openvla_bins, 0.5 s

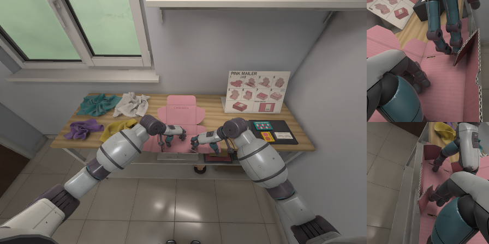R 125 160 784, 6 65 75, -94 -22 26, 119, tips 21 -14 152, 30 129 154, 5 130 154. L -48 123 854, 0 65 76, -84 41 -35, 70, tips 21 -14 153, 30 -105 154, 6 -103 154. Base. Head 1 50. Camera 1514, 0 -65 -76

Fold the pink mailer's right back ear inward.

176 107 128 117 142 167 255 128 128 128 128 126 128 128 128 128 128 128 128 128 128 128 147 128 130 129 128 127 127 128 127 128 128 128 128 128 128
